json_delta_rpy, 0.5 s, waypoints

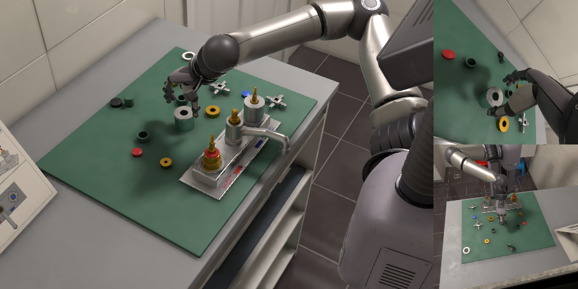R 530 -229 71, 0 0 -100, 94 -35 0, 62, tips 12 2 105, 20 76 105, 5 77 106, -9 34 55. Camera 148 544 815, 26 -66 -71, -93 -37 1

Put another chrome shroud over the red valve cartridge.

{"arm": {"position": {"x": -1.5, "y": -1.7, "z": -28.3}, "grip": 0.78, "thumb": {"thumb_x": 0.4, "thumb_y": -0.5, "thumb_z": 0.0}, "index": {"index_x": 0.0, "index_y": 0.2, "index_z": 0.0}, "middle": {"middle_x": -0.1, "middle_y": 0.8, "middle_z": -0.1}, "ring": {"ring_x": 0.0, "ring_y": 0.0, "ring_z": 0.1}}}
